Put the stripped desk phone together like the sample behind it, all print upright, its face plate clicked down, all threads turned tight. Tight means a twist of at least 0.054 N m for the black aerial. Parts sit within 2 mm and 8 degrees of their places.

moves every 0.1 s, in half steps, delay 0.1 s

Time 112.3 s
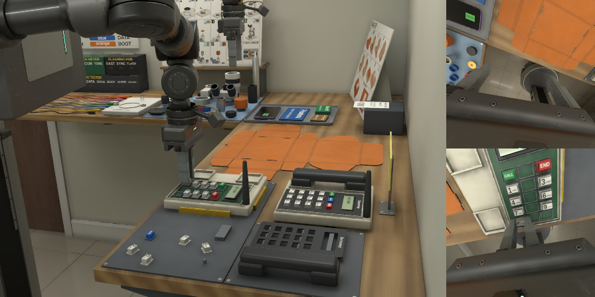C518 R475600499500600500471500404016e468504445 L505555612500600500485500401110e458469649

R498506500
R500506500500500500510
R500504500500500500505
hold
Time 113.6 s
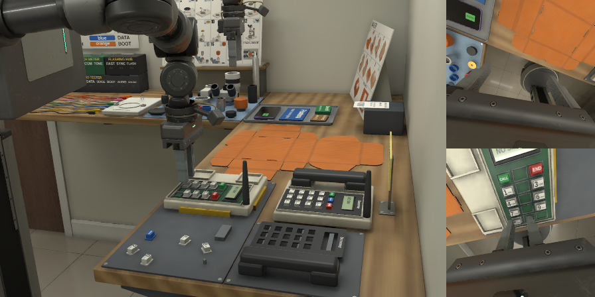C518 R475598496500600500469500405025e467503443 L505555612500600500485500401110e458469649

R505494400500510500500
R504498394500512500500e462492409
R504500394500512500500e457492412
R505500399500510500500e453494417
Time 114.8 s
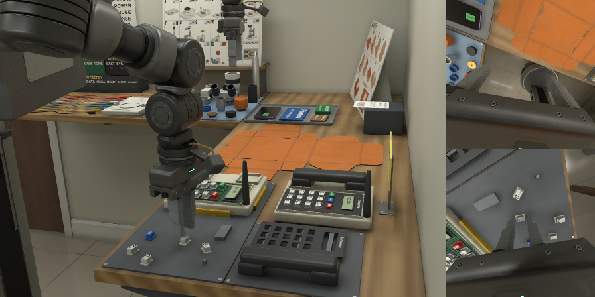C518 R477603446500600500452500412025e446505402 L505555612500600500485500401110e458469649

hold
R500514502
R500526502
R500522500
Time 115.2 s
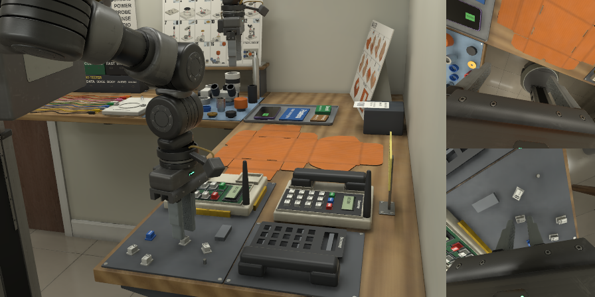C518 R477605446500600500451500413025e446506402 L505555612500600500485500401110e458469649

hold
hold
R500500500500500500488
R500500500
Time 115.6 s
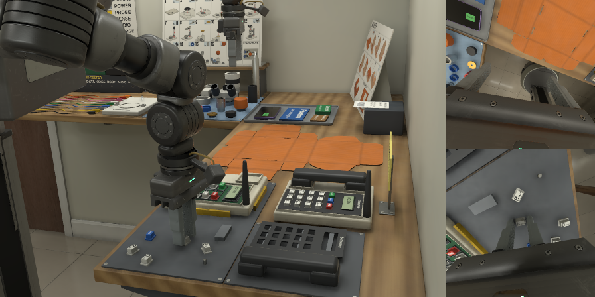C518 R477607446500600500451500413025e447508402 L505555612500600500485500401110e458469649

hold
hold
hold
R500494500
R500486502500498500500
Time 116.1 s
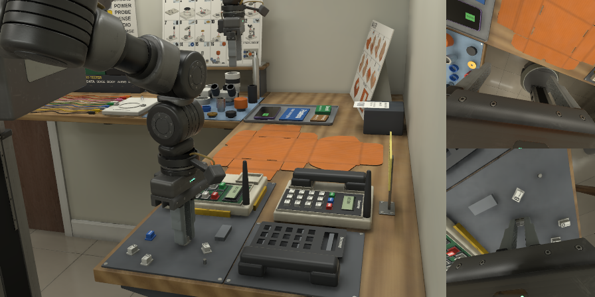C518 R477607446500600500451500413016e447508402 L505555612500600500485500401110e458469649

R498466508500496500500e500472502
R495450519500494500500e504458511
R492450552500490500500
R487460583500488500500
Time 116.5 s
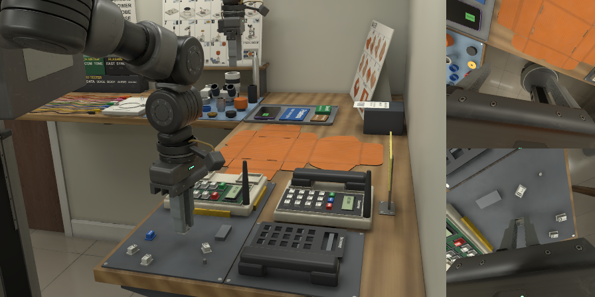C518 R477600448500600500453500412016e447503403 L505555611500600500485500401110e458469649

R485478601500486500500
R483494607500486500500
R483502607500486502500
R484504603500488500500
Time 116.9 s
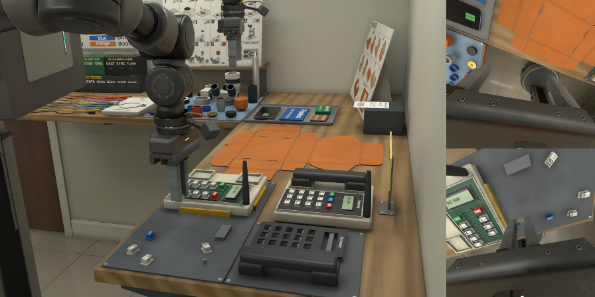C518 R474595468500600500462500407016e456500416 L505555612500600500485500401110e458469649

R486512585500490500500e538508576
R490520559500492500500e526512557
R496522528
R498520508502498500500
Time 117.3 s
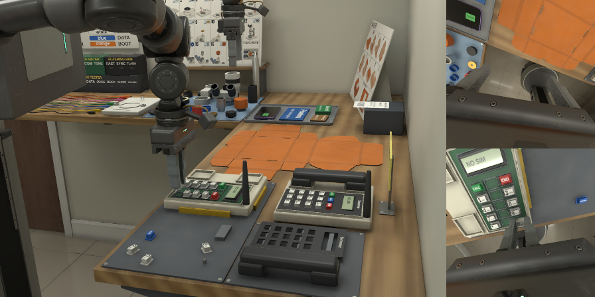C518 R471597486500600499470499405016e464501432 L505555612500600500485500401110e458469649

R500510498
hold
hold
hold
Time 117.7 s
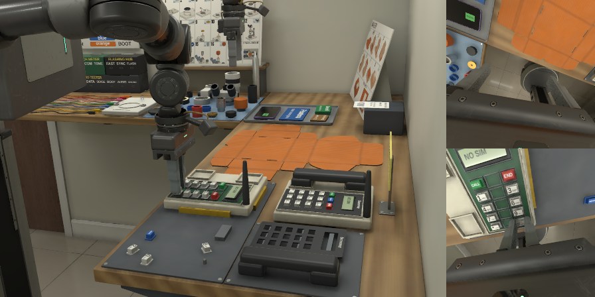C518 R471600487500600500470500404016e465504433 L505555611500600500485500401110e458469649

R500506500
R500510498500500500505
hold
R498502500
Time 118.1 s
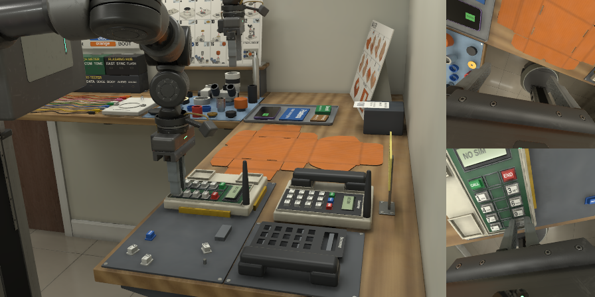C518 R471601487500600500471500404016e465504433 L505555612500600500485500401110e458469649

hold
R500498500
R500490500
R499482496500504500500
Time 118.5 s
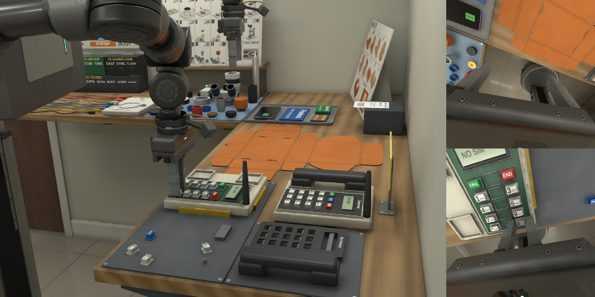C518 R471601487500600500471500404021e465505433 L505555612500600500485500401110e458469649

R493478478500530500497
R488478456500558500500
R480486434500580500500
R476496416500596500500e460494423
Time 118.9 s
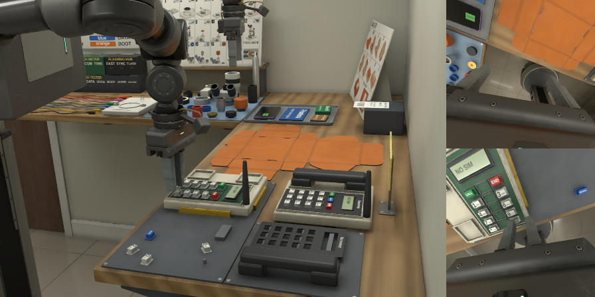C518 R470597482500600500451500413018e462502428 L505556612500600500485500401110e458469649

R475500412500604500500
R475502412500604500500
R477510415500602500500
R477518423500596502500
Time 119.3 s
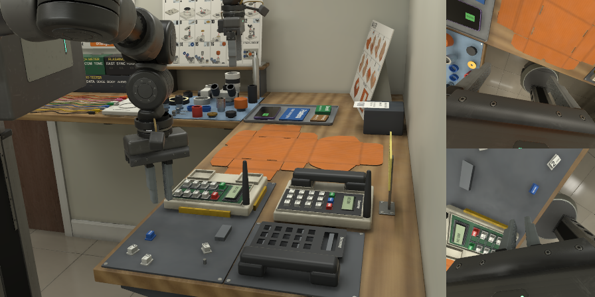C518 R465597464501600500405501469018e452502410 L505555612500600500485500401110e458469649

R484526447500574502500
R492530473500552500500
R498520491500528500500
hold
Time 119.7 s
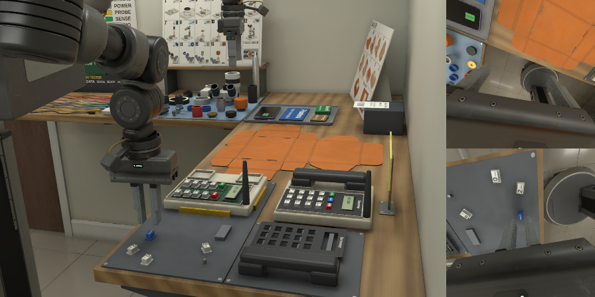C518 R461602452500600500403500526018e444508400 L505555611500600500485500401110e458469649

R500500500
hold
R500502500
R500514502e505504505
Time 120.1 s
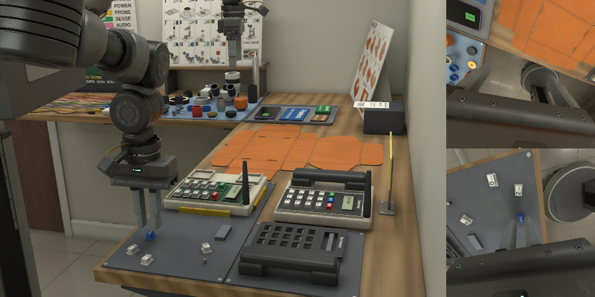C518 R461603452500600500404500529018e444508399 L505555612500600500485500401110e458469649

R498526501e506512508
R498522500
hold
R500502500
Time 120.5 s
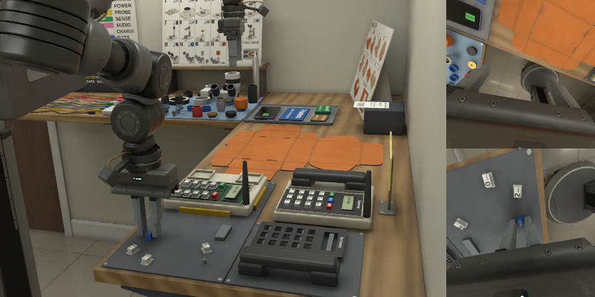C518 R461607452500600500404500529018e445510400 L505555612500600500485500401110e458469649

R500500500500500500491
hold
hold
hold
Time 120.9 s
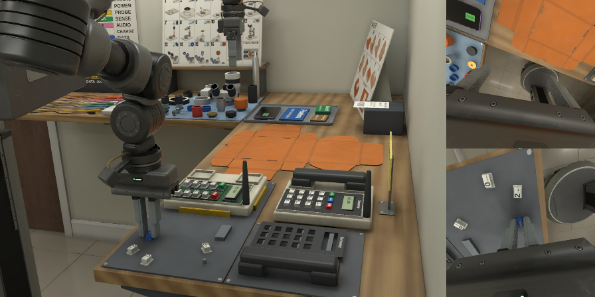C518 R461607452500600500404500529010e445511400 L505555612500600500485500401110e458469649

hold
R500494500
R501486502500500500497
R503470505
R509456512
